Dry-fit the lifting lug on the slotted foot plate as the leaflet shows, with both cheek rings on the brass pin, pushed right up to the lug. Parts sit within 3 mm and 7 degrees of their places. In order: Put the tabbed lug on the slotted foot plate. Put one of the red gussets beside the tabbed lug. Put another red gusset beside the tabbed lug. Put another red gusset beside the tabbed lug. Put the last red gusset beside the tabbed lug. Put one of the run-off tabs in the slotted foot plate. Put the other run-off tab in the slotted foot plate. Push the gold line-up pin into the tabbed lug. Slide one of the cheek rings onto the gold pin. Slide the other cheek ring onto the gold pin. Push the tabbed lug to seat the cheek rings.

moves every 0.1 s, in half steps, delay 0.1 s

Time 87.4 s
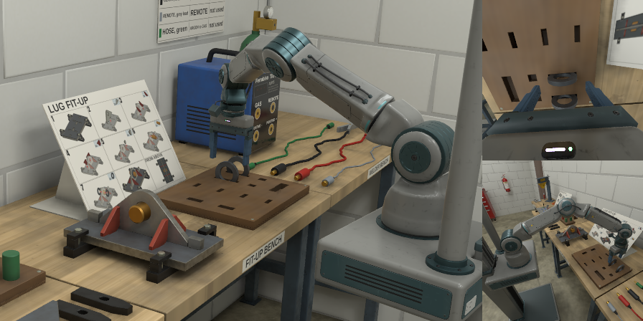C517 R503663777500600500412500547091e531574699

R502544500
R500532502
R500520500
R500510500
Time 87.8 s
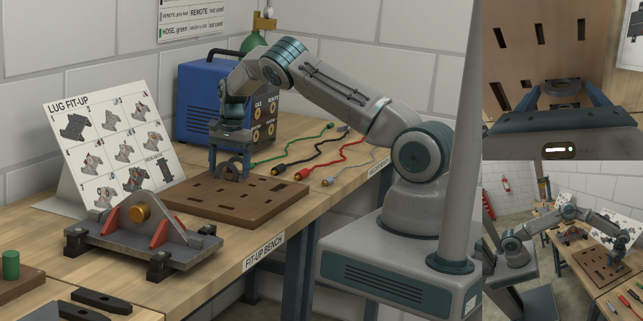C517 R503672778501600500412500547091e530579701

R500504500
R500502500
R500500500500500500460
R500500498500500500460
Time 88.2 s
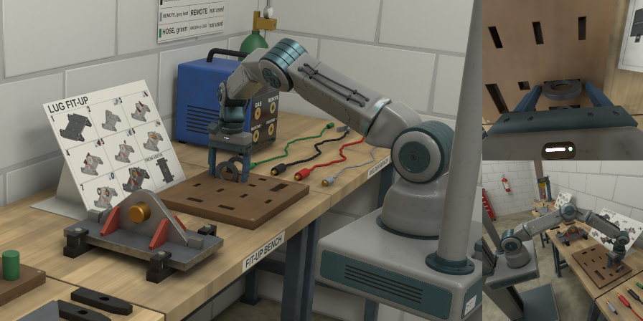C517 R503674778501600500412500547091e530580701

R500500500500500500460
R500500500500500500490
R500500500500500500490
R500500500500500500490
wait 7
R500500498
hold
hold
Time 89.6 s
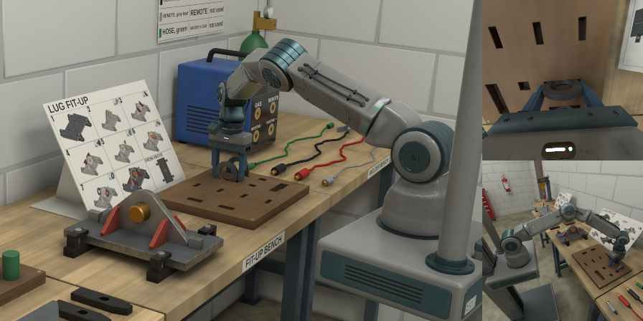C517 R503674777501600500412500547069e530580701

hold
R498482500
R498462500
R500450498
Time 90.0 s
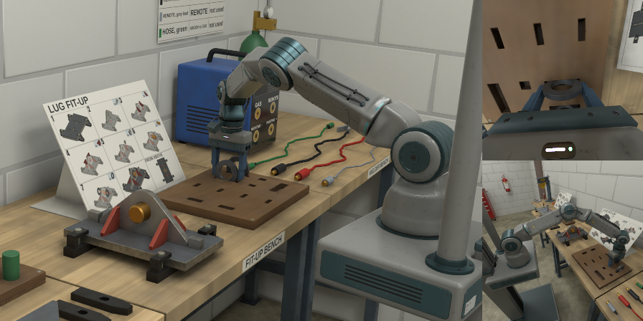C517 R502672777501600500412500547069e530579701

R498448490502500500500
R488446464
R477446432e483446432
R467464404502500498500
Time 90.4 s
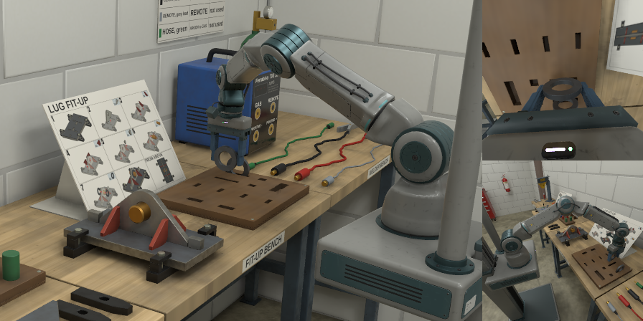C517 R501660772500600501412500547069e530571696

R461486390
R461498386
R461500386500500498500
R461500386
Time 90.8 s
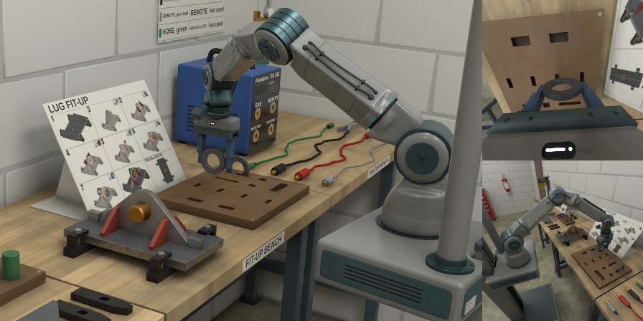C517 R492657749501600503412500547069e526561677

R459498386502500500500
R461498386e493482414
R461498384502500498500e493488416
R461500386e497490420
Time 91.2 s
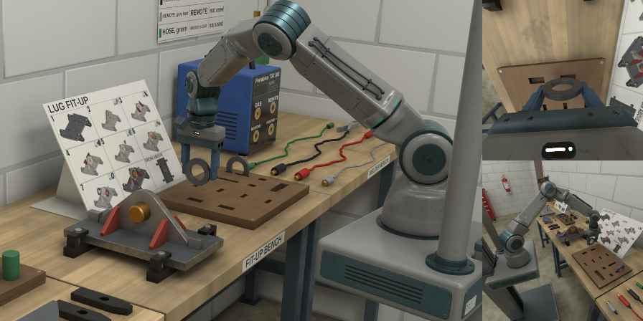C517 R483657724502600504412500547069e524555659

R461498386
R461498386
R459498388502500500500
R461500390
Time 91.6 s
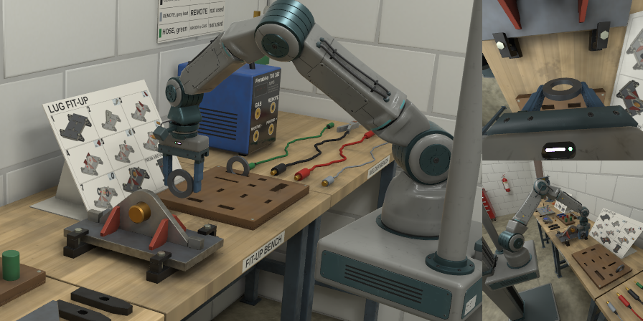C517 R474657699502600505412500547069e524553642

R463502394500500498500
R467504410500500498500
R473508428
R479510452502500500500e496516466
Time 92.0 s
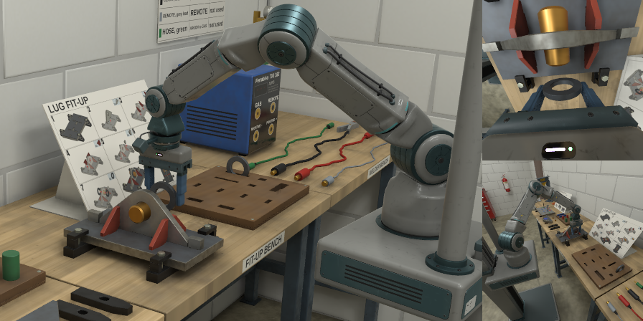C517 R467658680504600506412500547069e525554629

R488508474
R494506490
R498500498
hold
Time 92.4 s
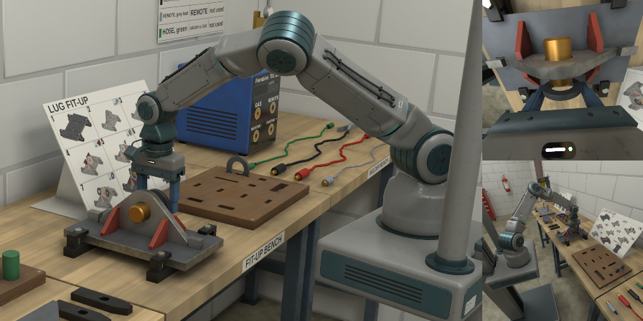C517 R464660673504600507412500547069e524557624

hold
R502498502502500498500
R502496502514500494500
R500494498524500488500
R498494494526500488500
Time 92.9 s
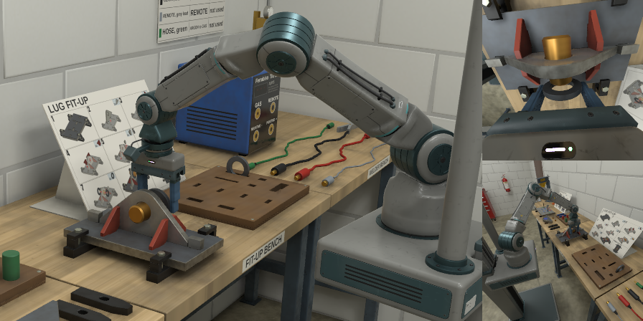C517 R464660673506599511412500547069e524558622

R498494496520500490500
R498496494
R498498492
R496504494
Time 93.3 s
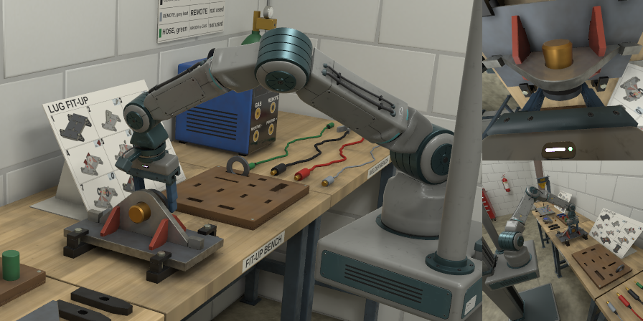C517 R463659672513596525412500547069e523563614

R498506496494500502500
R498506494484500508500
R498506494474500514500
R496506492470500516500
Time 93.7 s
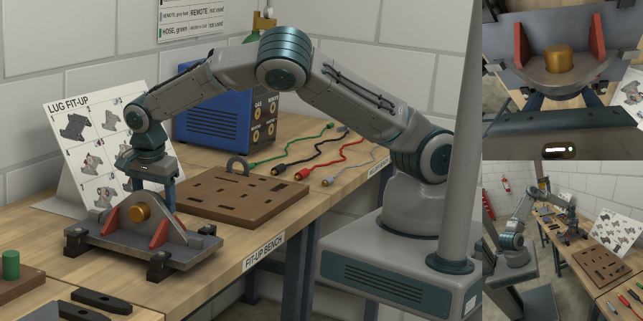C517 R463660670510598520412500547069e523562616

R494504492472500514500
R494500490482500508500
R496500490494500504500
R494500490
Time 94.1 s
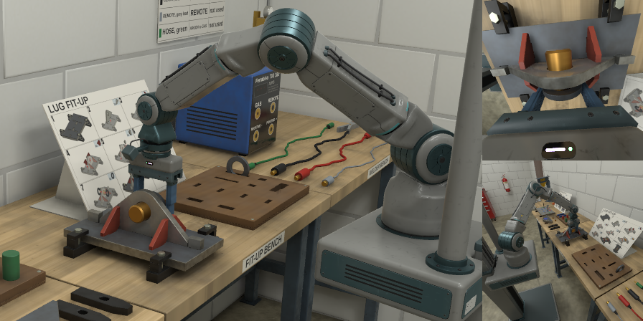C517 R462661669501600501412500547069e524556626

R496498490
R496500492
R496500490
R496500490
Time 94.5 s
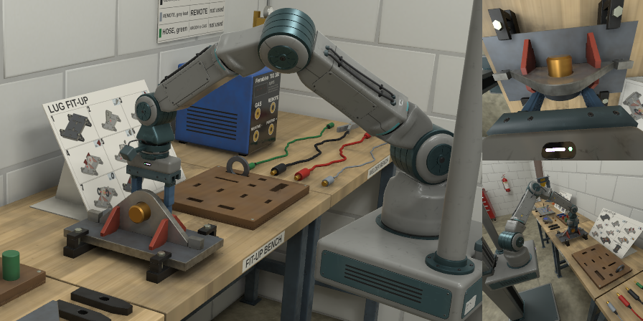C517 R461661667500600501412499547069e524556625

R496500492
R498500496
R498500496
hold
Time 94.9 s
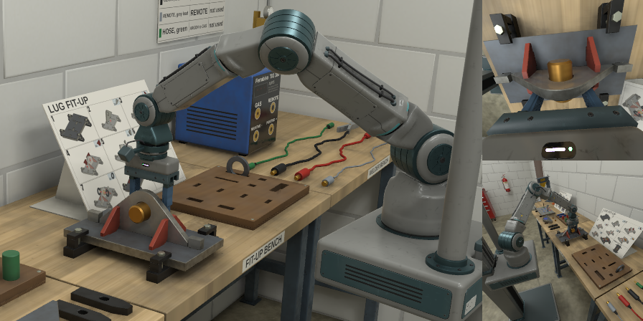C517 R460661665500600501412499547069e524556624

hold
R500498500
hold
hold
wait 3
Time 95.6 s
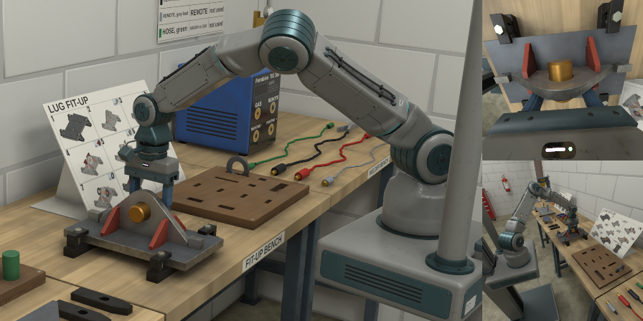C517 R460661665500600501412499547069e524556624

hold
hold
R500500500500500500513
hold
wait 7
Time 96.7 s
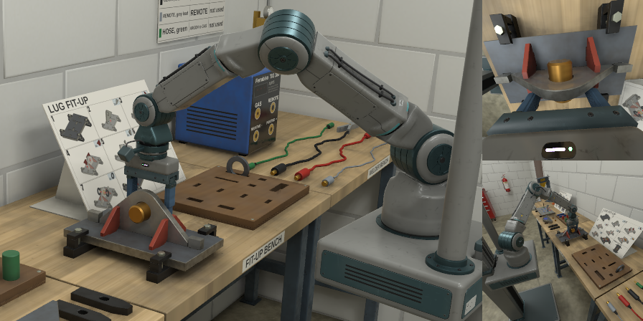C517 R460661665500600501412499547082e524556624

R502500502
hold
hold
hold
R506498512
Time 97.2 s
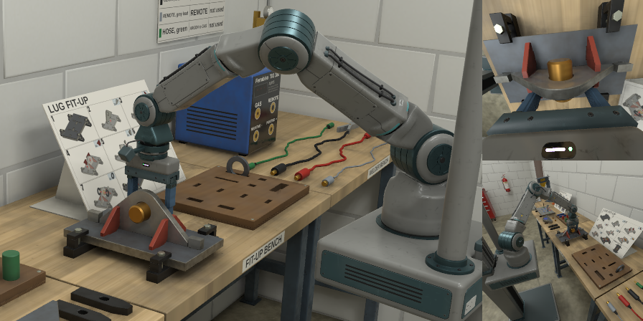C517 R460661665500600501412499547082e524556624

R512494524
R516490534
R518484540
R529482564
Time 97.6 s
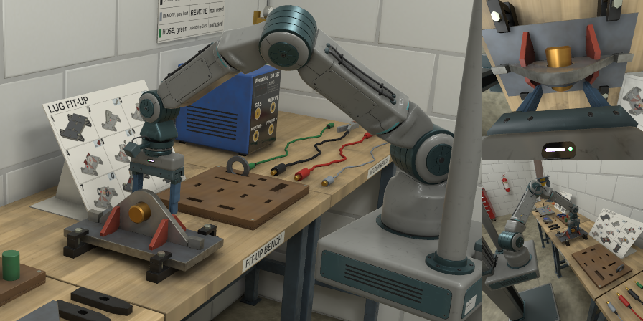C517 R463659671500600501412499547082e525554627

R537484588
R541490606
R543496609500500500503
R543498611e495502562
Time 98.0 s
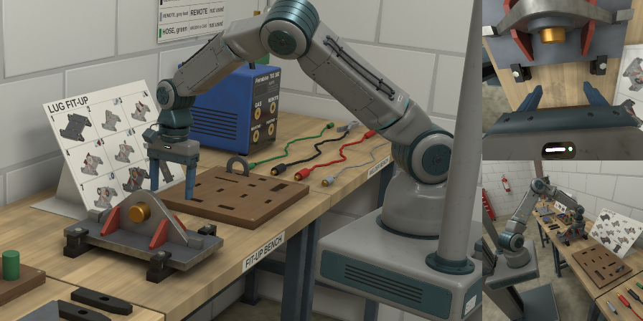C517 R471656690500600501412499547082e526551636

R541498614
R541500614
R543500613
R543500611
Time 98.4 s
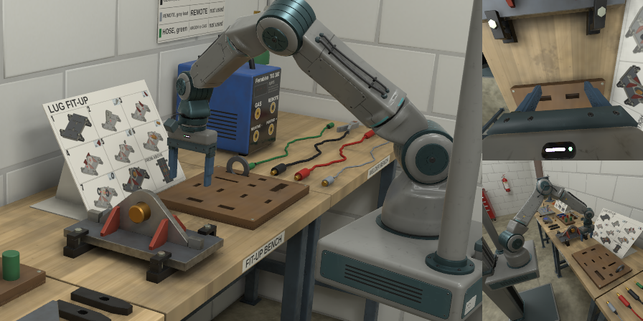C517 R479656712500600501412500547085e525552651

R541500612500500500500
R541500614
R543500613500500500503e503528574
R541498614
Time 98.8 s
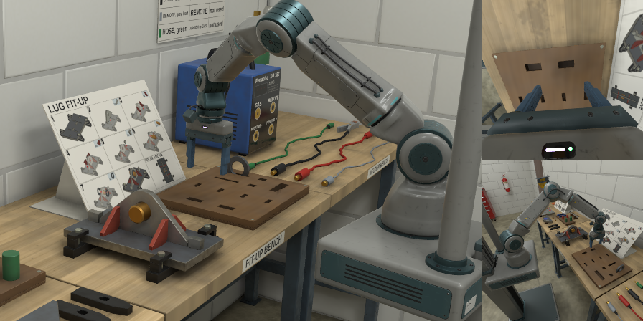C517 R490656739500600500412500547086e526555668

R541500612
R543500611
R543498613
R541498612
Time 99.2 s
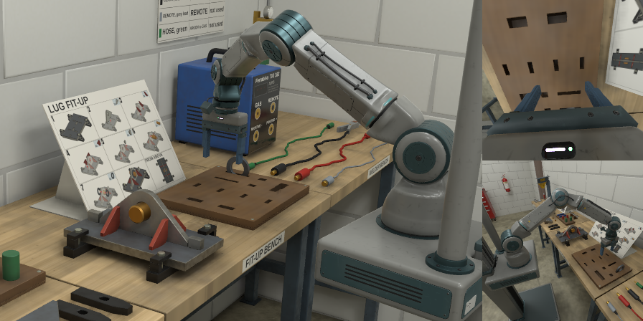C517 R499656764500600500412500547088e528562685

R539502606500500500503
R533508590
R525512570
R515516542
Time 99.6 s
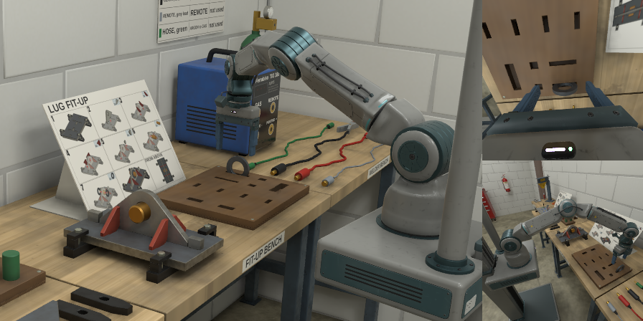C517 R507657783501600500412501547091e535573703

R506518518
R502512504
hold
hold
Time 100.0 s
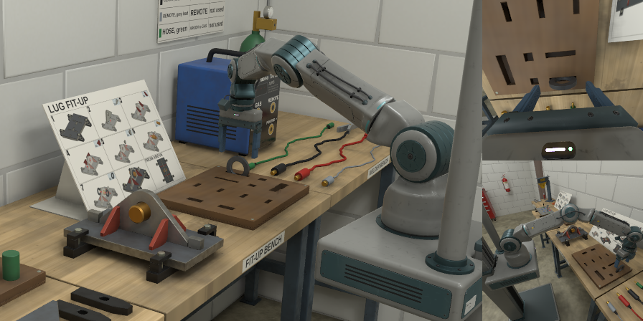C517 R509660789500600500412501547091e537579708

hold
hold
hold
R500514500
R498530500
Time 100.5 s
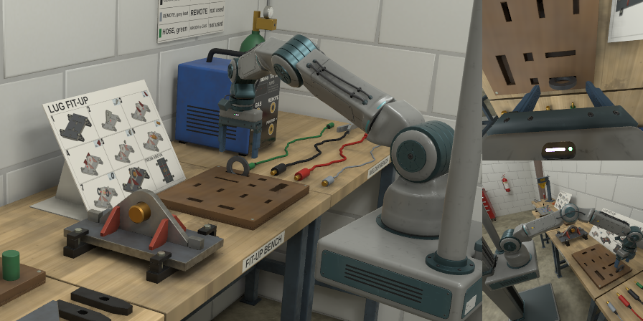C517 R509660789500600500412500547091e537578708

R500546500e490526500
R500550500502500500500
R500544498
R500532500
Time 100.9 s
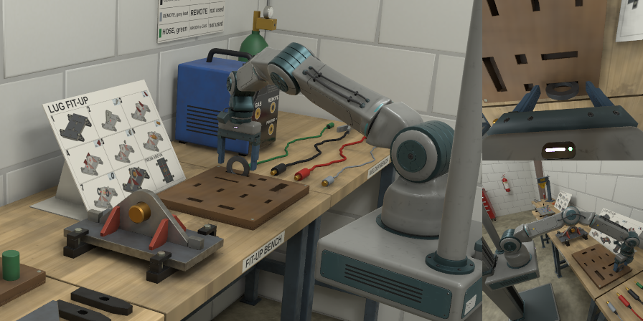C517 R508670789500600501412500547091e535583709

R500520500
R500510500
hold
hold
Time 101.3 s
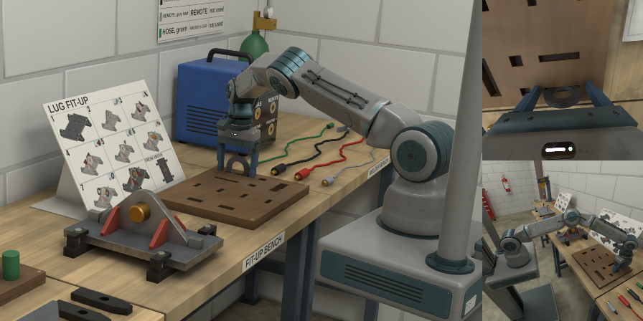C517 R509674789500600501412500547091e535585709

R500500500500500500460
R500500500500500500460
R500500500500500500460
R500500500500500500490
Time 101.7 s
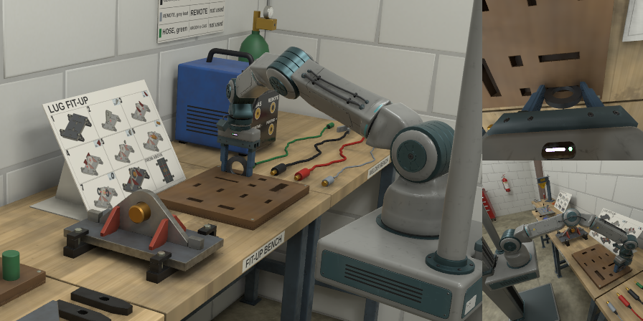C517 R509674789500600501412500547069e535585709

R502500500500500500490
R502500500500500500490
hold
R500500500
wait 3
R500480500
R500460500
R500448500
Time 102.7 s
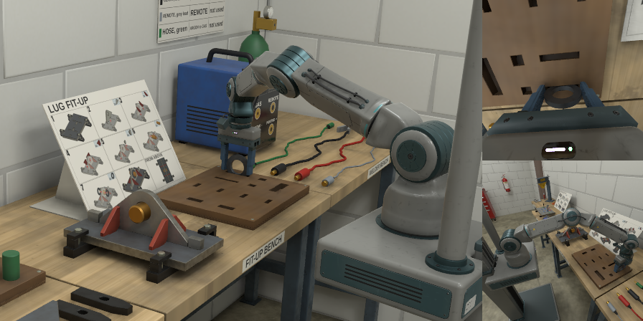C517 R509671789500600501412500547069e535585709

R500444500
R500422500498500500500
R500396496
R496384488498500502500
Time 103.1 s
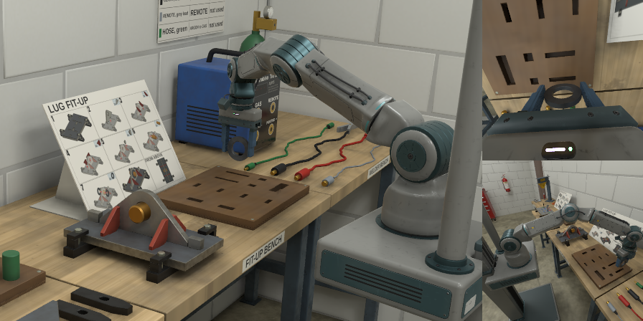C517 R508660789500600500412500547069e537578708

R488390472
R475424436
R461460402498500500500e471438416
R453484387
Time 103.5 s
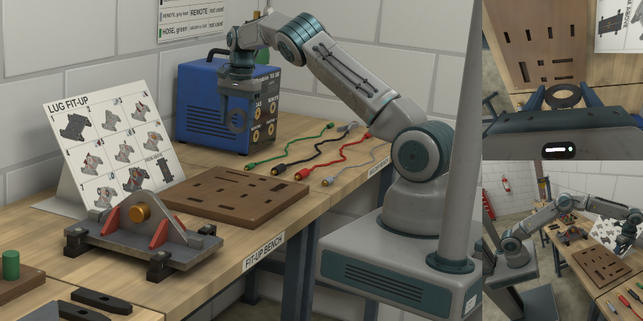C517 R505637779499600499412499547069e538565701

R453496387
R457500387498500500500
R455498385
R455498385498500500500
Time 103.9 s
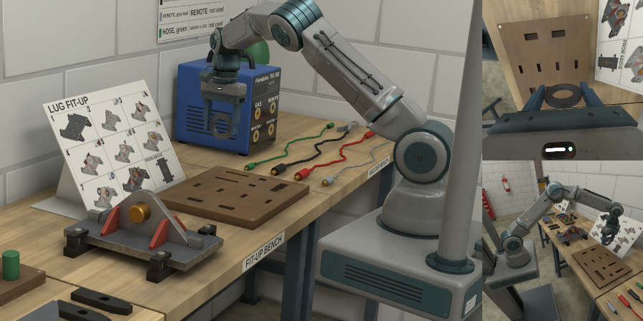C517 R494636754499600499412500547069e532554681

R455500385e493474420
R455500385498500500500e493480422
R453498385
R453498387498500500500
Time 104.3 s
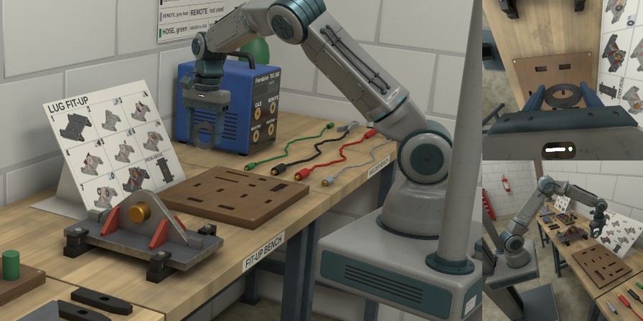C517 R484636729499600498412500547069e531547663

R455498387
R455498387
R455498385498498502500
R455500385e501498440
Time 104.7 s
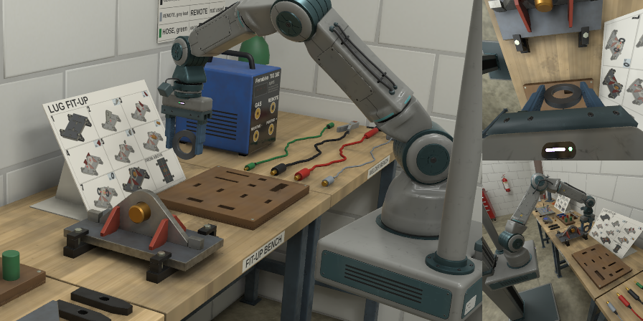C517 R473636704498600497412500547069e532544649

R455500387498500500500e499504440
R453498387498500500500e497506444
R453498387
R455498387498500502500
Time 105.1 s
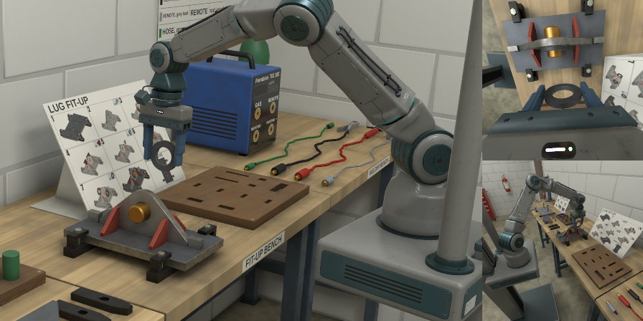C517 R463636679498600496412500547069e532544636

R455500387
R455504387498500500500
R457514393498500500500
R471550424
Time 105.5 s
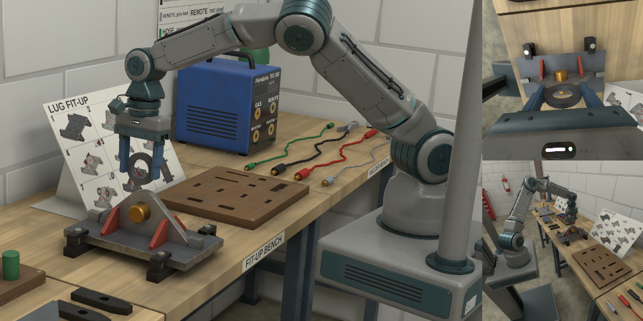C517 R453637654498600495412500547069e531547625

R486584462498500502500e474542476
R498590496
R506576510
R508552512498500502500
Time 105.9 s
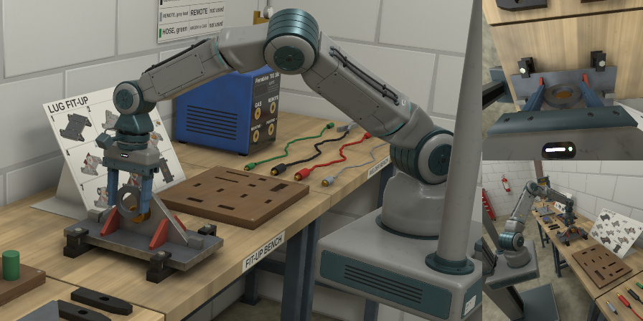C517 R450652647497600494412500547069e526555620

R504532508
R502512504
hold
hold
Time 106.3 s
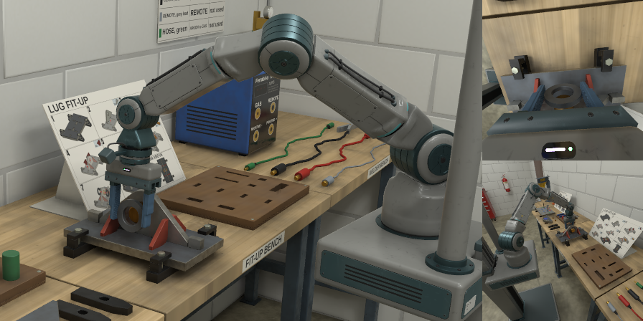C517 R451660648496600493412500547069e524558621

R500498500
R500498500498500500500
R502498500488500506500
R502494502478500512500
R502492506476500514500
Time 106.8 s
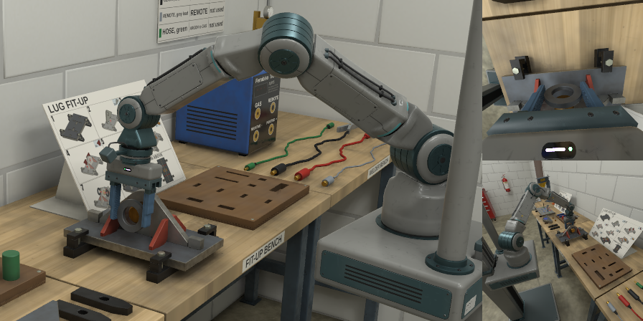C517 R451660648495599490412500547069e524557623

R504494506480500510500
R504498506
R504498508498500502500
R504502506502500500500
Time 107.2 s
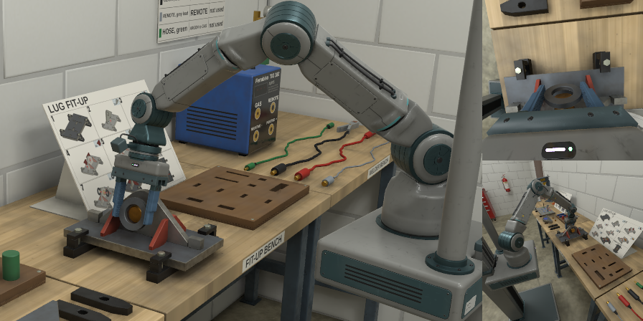C517 R452659650487596476412500547069e525553631

R504504504506500498500
R502506506516500492500
R504506506524500486500
R504506508530500484500
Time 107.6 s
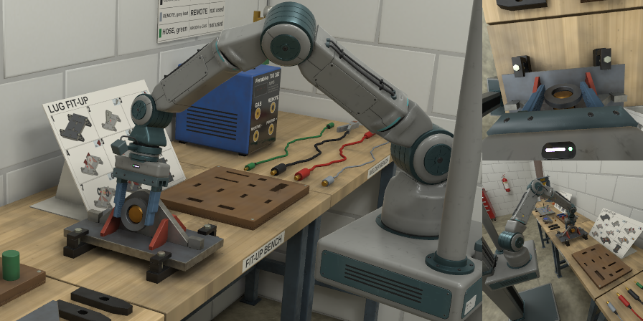C517 R452660651490598482412499547069e525554629

R506504510530500486500
R506502510518500492500
R506500510
R506500512
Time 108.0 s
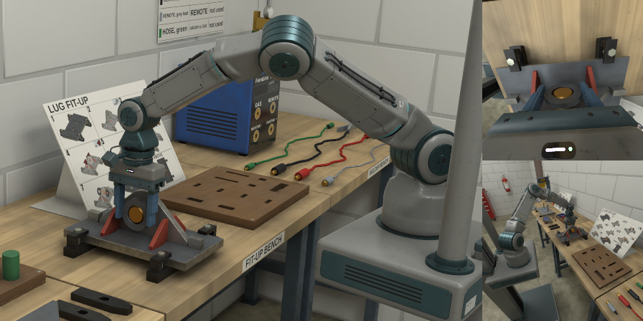C517 R453661652499600500412499547069e524558620

R506500512
R506500510
R506500510
R506500510
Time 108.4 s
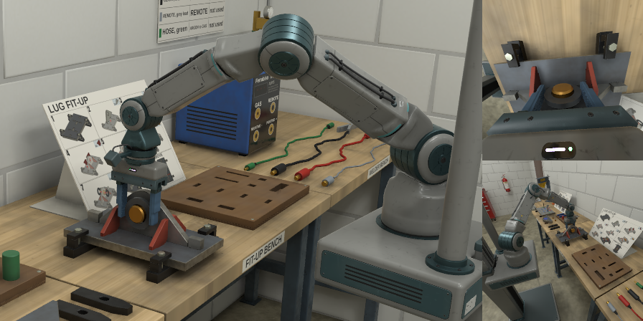C517 R454661655500600500412499547069e524558621

R504500508
R502500506
hold
R502500502
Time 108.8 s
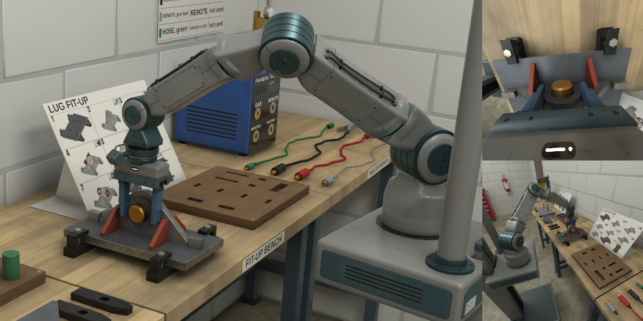C517 R455661656500600500412499547069e524557622

hold
R500498500
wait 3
R500500502500500500513
hold
hold
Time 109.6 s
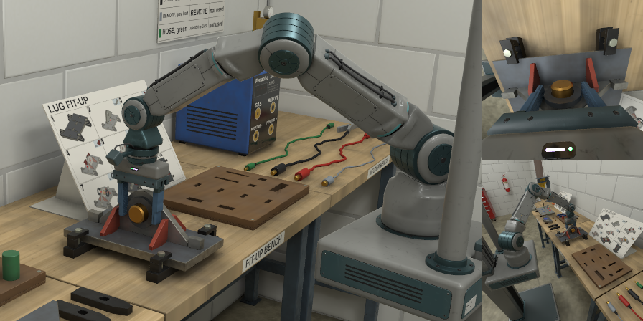C517 R455661656500600500412499547074e524557622

hold
hold
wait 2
R500486496
R498472494
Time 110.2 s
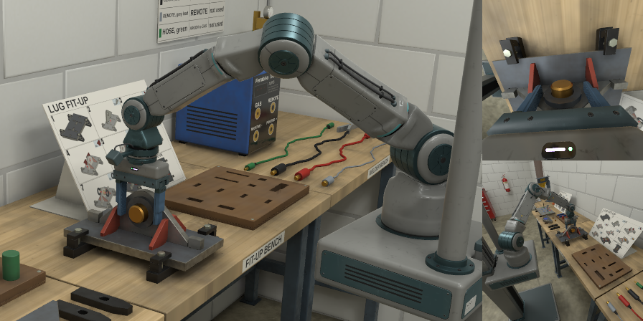C517 R455661656500600500412500547082e524557622

R498450492
R498438494
R498438496500498500500
R500446500500490500503
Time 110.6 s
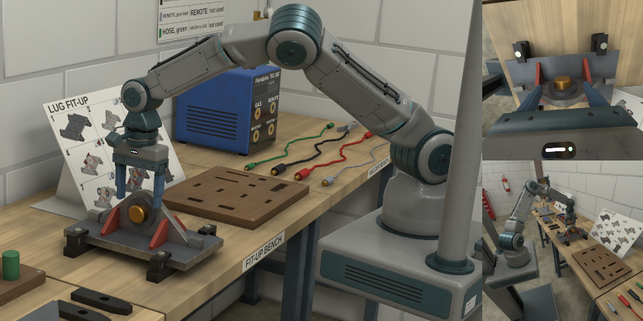C517 R454649655499600500412499547082e527553621

R502452504500468498500
R504456508500444498505
R504466512500432500500
R504482510500430500503
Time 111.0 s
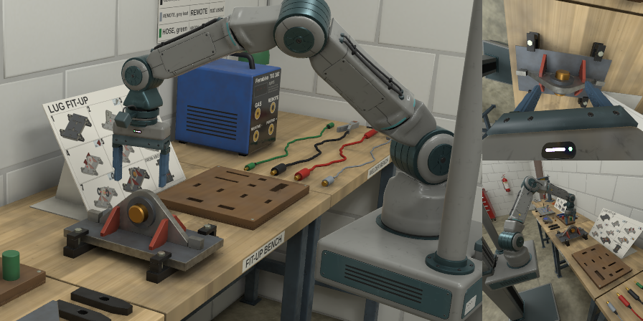C517 R455639656500600500402500519088e531548624

R504492510500428500500
R504496508500428500503e504490518
R506498510500428500500
R504500508500428500503
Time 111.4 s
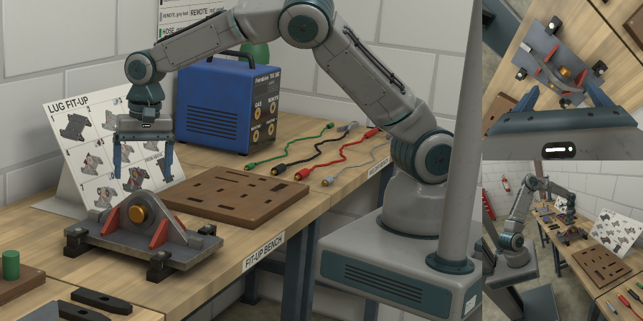C517 R456637658500600500406500465094e533544629

R504500510500430500500
R504500510500434500500
R504500508500444500500
R502500506500456500503
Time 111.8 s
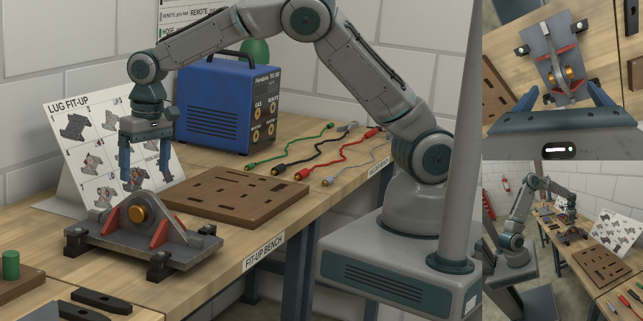C517 R457637660500600500432500427097e534542635

R502498504500470500500
R502498502500482500500
R502500500500492500500
hold
